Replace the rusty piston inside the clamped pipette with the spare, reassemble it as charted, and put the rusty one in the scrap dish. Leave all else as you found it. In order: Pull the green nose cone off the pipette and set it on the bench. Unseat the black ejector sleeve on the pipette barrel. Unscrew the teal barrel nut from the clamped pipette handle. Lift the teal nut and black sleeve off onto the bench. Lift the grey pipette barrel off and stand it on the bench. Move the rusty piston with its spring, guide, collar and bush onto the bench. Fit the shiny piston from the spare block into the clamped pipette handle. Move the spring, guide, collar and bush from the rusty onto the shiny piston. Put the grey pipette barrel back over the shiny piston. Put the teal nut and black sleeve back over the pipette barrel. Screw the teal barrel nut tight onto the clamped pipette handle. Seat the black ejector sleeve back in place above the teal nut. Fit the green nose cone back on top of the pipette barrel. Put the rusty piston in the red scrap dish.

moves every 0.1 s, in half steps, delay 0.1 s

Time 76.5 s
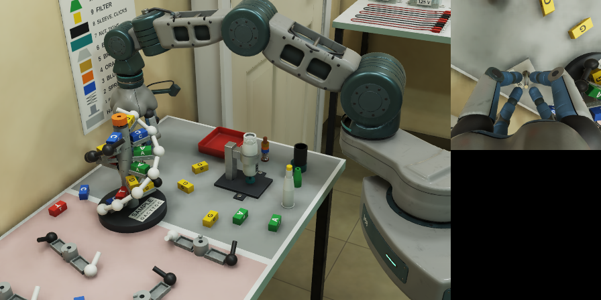C531 R442666531500600500440500420026t500478658i523500658m500522657r477500658e508585508

R500530500
R500514500
hold
hold
hold
Rt500505500i495500500m500495500r505500500
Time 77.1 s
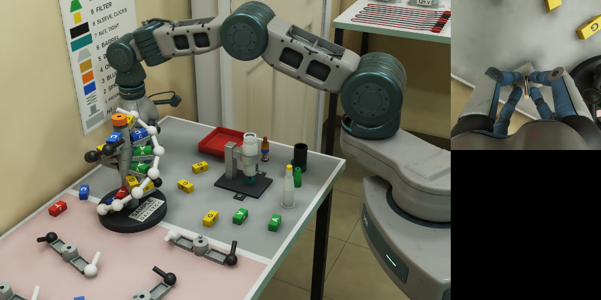C531 R442671531500600500440500420026t500478658i523500658m500522657r477500658e508588508

hold
Rt500505500i495500500m500495500r505500500
Rt500505500i495500500m500495500r506500500
Rt500505500i495500500m500495500r505500500
Rt500505500i495500500m500495500r506500500
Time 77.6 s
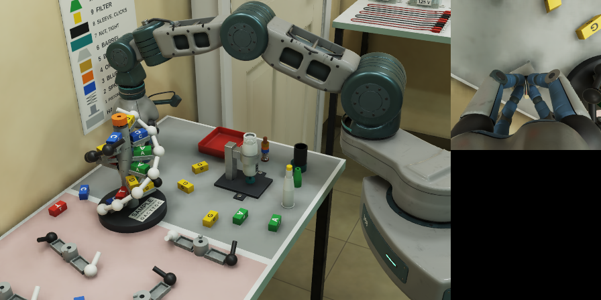C531 R442671531500600500440500420012t500485658i516500658m500516658r484500658e508588508

Rt500506500i495500500m500495500r506500500
Rt500502500i494500500m500499500r506500500
Rt500503498i496500498m500496498r504500498
Rt500507495i489500493m500488493r511500493
Rt500512493i483500489m500482490r517500489
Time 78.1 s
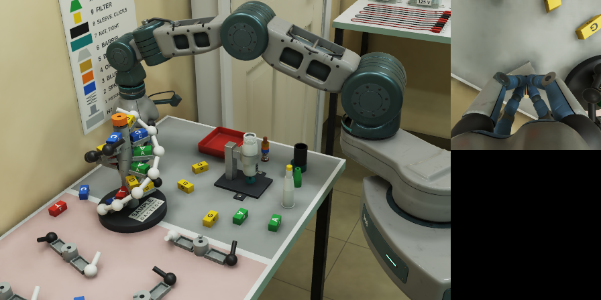C531 R442671531500600500440500420007t500488658i513500659m500514658r488500659e508588508

Rt500512493i481500488m500481489r518500488
R500492500i482500489r518500489
R500478500
R500466500
R500460500
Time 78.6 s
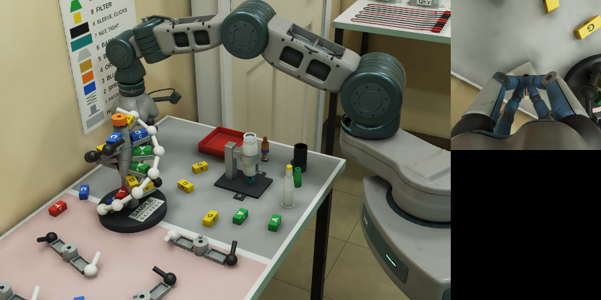C531 R442668531500600500440500420004t500489657i512500657m500512657r489500657e508587508

R507448500
R516428501
R536414500e540454500
R556414499
R576424497
